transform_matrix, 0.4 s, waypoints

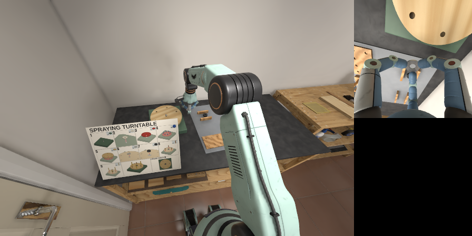R 611 38 132, 0 -1 -100, 98 -18 1, 25, tips 0 -21 132, 18 10 132, -17 10 133. Base. Camera 51 199 692, 66 -10 -74, -14 -99 0
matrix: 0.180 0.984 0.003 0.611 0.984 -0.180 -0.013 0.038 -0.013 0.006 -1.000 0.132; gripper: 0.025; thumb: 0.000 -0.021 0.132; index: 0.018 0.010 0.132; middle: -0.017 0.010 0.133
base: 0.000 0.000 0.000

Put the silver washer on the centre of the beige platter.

matrix: 0.179 0.984 0.005 0.622 0.984 -0.179 -0.008 0.138 -0.007 0.006 -1.000 0.132; gripper: 0.010; thumb: 0.000 -0.019 0.131; index: 0.013 0.007 0.129; middle: -0.012 0.007 0.129
